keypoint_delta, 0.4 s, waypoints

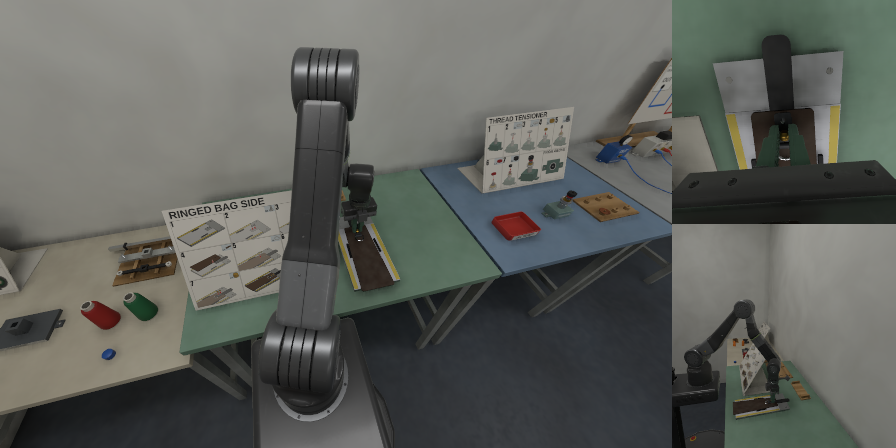R 75 686 617, 0 100 0, 97 0 24, 11. Base. Head -14 47. Camera 720, 0 73 68, 100 0 0

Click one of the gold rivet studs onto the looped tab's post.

R500498500511499503489499497 B500500500 E500500
